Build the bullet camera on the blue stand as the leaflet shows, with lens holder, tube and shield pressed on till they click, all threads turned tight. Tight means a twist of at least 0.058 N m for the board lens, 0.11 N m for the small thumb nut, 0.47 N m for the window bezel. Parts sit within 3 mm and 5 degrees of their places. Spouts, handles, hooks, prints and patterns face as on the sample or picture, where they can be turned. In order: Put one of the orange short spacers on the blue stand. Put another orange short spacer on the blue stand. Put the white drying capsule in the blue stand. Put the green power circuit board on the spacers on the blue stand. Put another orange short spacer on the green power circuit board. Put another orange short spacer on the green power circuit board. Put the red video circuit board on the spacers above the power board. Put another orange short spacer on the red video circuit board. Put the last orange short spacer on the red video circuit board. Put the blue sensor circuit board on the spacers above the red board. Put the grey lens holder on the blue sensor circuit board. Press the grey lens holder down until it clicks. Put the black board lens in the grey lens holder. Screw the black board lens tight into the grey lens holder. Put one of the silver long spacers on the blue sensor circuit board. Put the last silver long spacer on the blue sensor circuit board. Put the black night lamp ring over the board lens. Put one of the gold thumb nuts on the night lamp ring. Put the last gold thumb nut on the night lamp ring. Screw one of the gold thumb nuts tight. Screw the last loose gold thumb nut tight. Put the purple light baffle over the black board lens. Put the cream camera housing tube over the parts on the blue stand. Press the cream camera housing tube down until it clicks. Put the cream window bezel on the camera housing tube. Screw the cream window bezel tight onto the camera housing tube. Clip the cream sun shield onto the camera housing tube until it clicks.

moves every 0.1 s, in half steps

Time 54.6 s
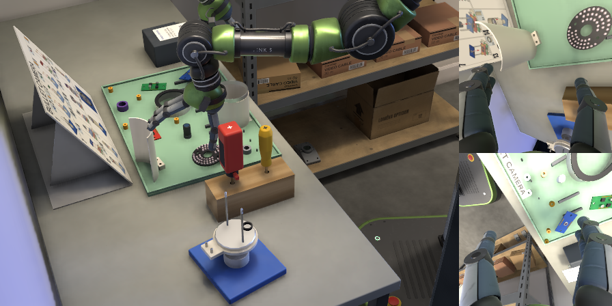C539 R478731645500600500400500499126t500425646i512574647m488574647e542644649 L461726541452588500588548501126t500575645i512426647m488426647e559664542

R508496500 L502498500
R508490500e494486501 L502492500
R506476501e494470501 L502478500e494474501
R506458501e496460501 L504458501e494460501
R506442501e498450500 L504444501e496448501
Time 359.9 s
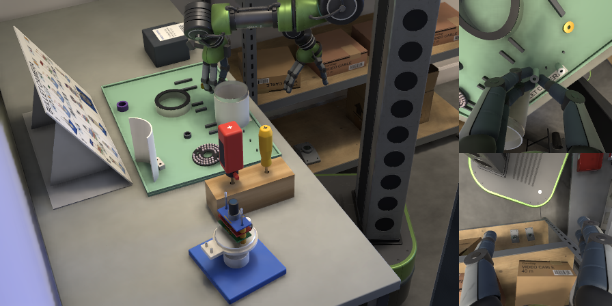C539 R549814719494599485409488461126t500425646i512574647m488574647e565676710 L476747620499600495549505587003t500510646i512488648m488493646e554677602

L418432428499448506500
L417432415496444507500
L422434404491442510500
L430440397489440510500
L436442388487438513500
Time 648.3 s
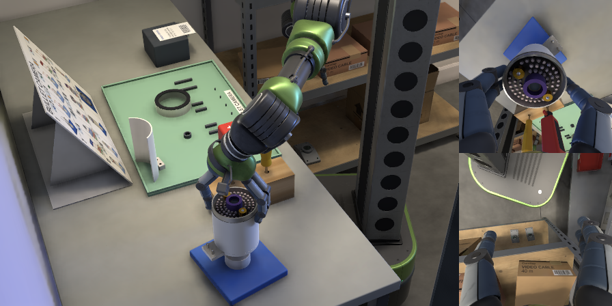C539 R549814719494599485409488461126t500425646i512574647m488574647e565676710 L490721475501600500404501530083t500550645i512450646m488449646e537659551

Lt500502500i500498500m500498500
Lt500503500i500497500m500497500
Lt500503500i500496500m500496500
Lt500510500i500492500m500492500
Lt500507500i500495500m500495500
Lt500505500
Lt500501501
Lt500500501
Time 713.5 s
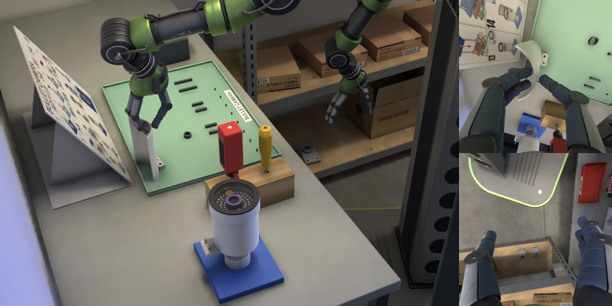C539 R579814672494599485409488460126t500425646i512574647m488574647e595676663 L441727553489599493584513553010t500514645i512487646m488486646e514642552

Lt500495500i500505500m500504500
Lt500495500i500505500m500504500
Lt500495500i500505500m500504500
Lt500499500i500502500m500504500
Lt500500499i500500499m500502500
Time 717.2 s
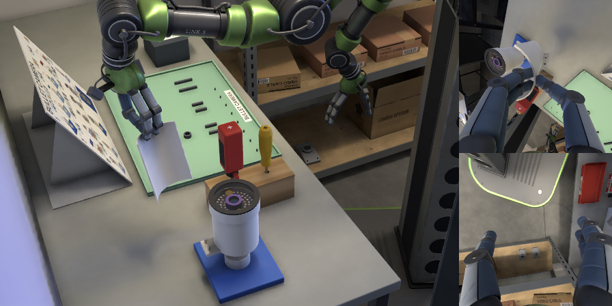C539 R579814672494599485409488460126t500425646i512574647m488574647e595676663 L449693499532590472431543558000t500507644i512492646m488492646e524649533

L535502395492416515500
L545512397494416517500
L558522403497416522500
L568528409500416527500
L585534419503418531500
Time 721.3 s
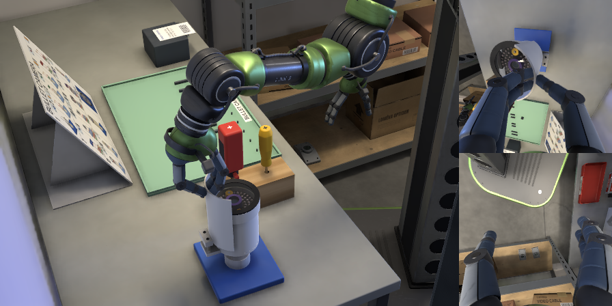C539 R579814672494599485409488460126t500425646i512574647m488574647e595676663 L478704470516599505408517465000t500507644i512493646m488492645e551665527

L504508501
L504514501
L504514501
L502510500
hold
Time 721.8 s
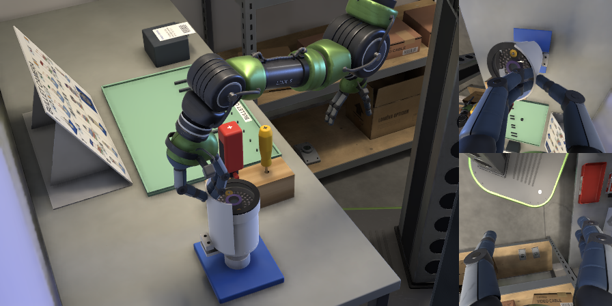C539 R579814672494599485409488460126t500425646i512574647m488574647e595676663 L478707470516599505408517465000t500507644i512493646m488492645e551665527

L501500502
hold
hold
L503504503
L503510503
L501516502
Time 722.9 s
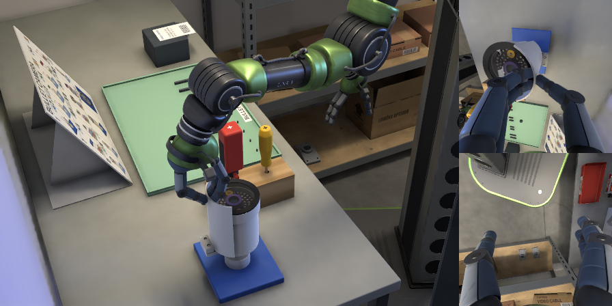C539 R579814673494599484409488460126t500425646i512574647m488574647e595676663 L478709470515599504408515465000t500507644i512493646m488492645e551665527

hold
hold
L504518501
L504510501
L504504501
L504500501
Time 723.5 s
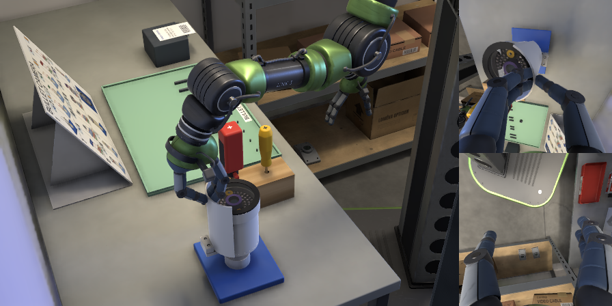C539 R579814673494599485409488460126t500425646i512574647m488574647e595676663 L477709470515599505408516465000t500506643i512492646m488491645e551665527

L504498501
hold
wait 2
L504496501
L504494501
hold
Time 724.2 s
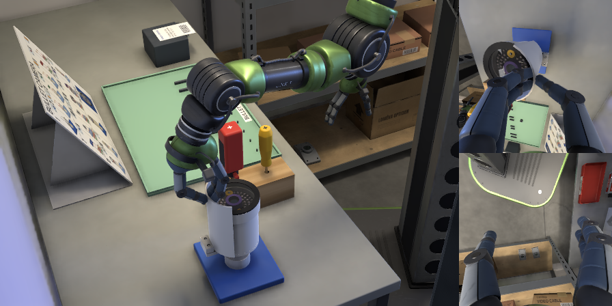C539 R579814672494599485409488460126t500425646i512574647m488574647e595676663 L478709470516599505408517465000t500507643i512492646m488491646e551665527

hold
L503494503500500500500
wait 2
L502496500t500477487i500520490m500518491
Lt500492496i500507497m500506497
Lt500501500i500499500m500499500
Lt500502500i500498500m500498500
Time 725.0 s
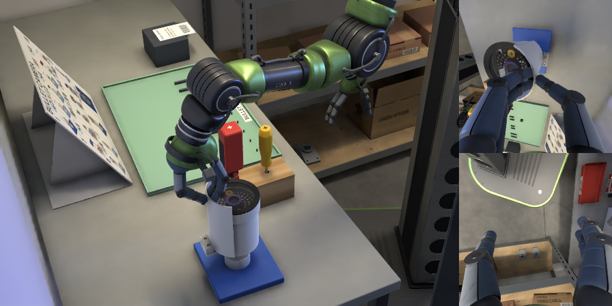C539 R579814672494599485409488460126t500425646i512574647m488574647e595676663 L478709470516599505408517465000t500508644i512491647m488490646e551665527

Lt500503500i500497500m500497500
Lt500503500i500496500m500496500
Lm500497500
Lt500502500i500496500
Lt500503501
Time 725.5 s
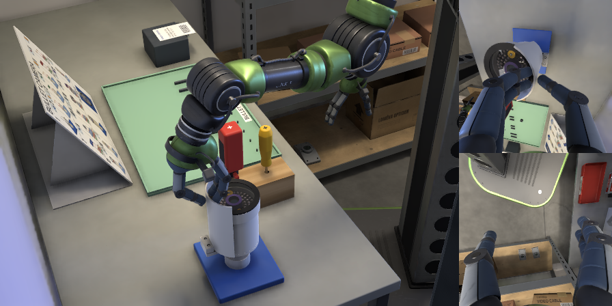C539 R579814672494599485409488460126t500425646i512574647m488574647e595676663 L478709470516599505408517465008t500512644i512487647m488486646e551665527

Lt500504501m500499501
hold
hold
L503478503m500499500
L505456505
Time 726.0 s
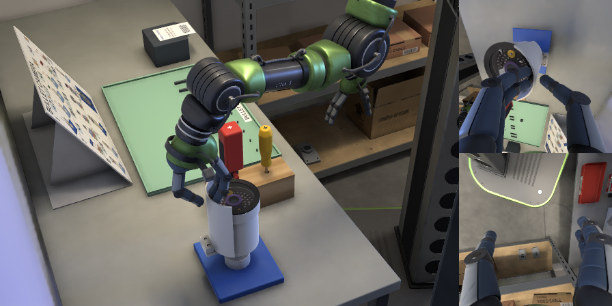C539 R579814672494599485409488460126t500425646i512574647m488574647e595676663 L478708470516599505408517465014t500516645i512485647m488485647e551665527

L513436515500508502500
L524428528500516502500t500505501i500496500m500496500
L542426547499528504500t500513501i500488500m500487500
L556424560499536506500t500521500i500480500m500480500
L564426570501540506500t500519500i500481500m500481500
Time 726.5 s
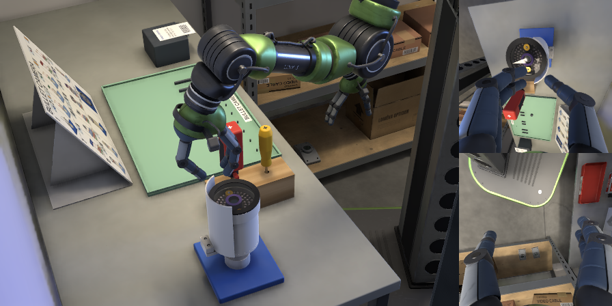C539 R579814672494599485409489460126t500425646i512574647m488574647e595676663 L483695476514599502404514477035t500527646i512475647m488475647e555667530

L564428570501542506500
L557438563501538504500
L546450550501532504500
L530468532
hold
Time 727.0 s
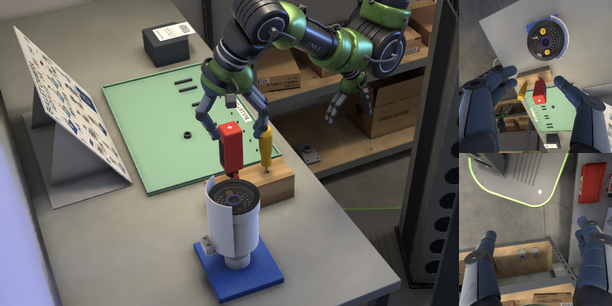C539 R579814672494599485409488460126t500425646i512574647m488574647e595676663 L493683487510599499401510501060t500539646i512462647m488462647e561671535

hold
hold
L503498503
hold
hold
hold
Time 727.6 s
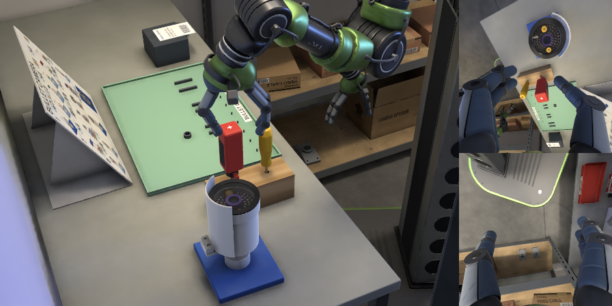C539 R579814672494599485409488460126t500425646i512574647m488574647e595676663 L494682488510599500401510502060t500539646i512462647m488462647e561671535

hold
hold
hold
hold
hold
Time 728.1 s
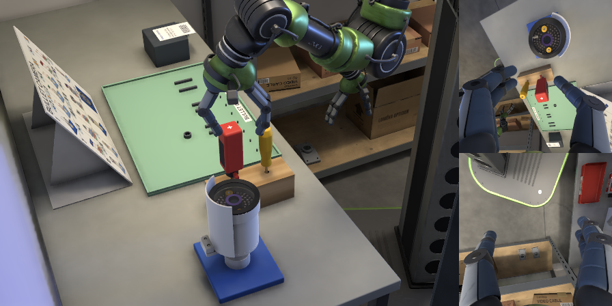C539 R579814672494599485409488460126t500425646i512574647m488574647e595676663 L493682488511599500401511502060t500539646i512462647m488462647e561671535

hold
hold
hold
hold
hold
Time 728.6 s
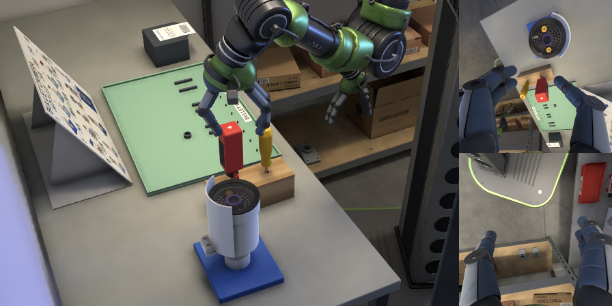C539 R579814672494599485409488460126t500425646i512574647m488574647e595676663 L493682488511599500401511502060t500539646i512462647m488462647e561671535

done
